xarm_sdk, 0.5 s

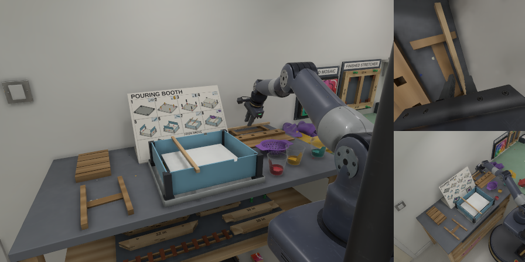R 818 -154 56, 47 2 -88, 88 3 47, 23. Base. Camera -238 467 443, 90 -28 -34, -31 -95 -4
arm.set_servo_cartesian([818.4, -153.8, 56.2, 151.9, -0.3, 92.0])
arm.set_gripper_position(177)
base.move(0.0, 0.0, 0.0)

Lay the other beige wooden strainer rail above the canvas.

arm.set_servo_cartesian([833.9, -152.5, 28.6, 151.9, -0.3, 91.9])
base.move(0.0, -0.2, 0.0)
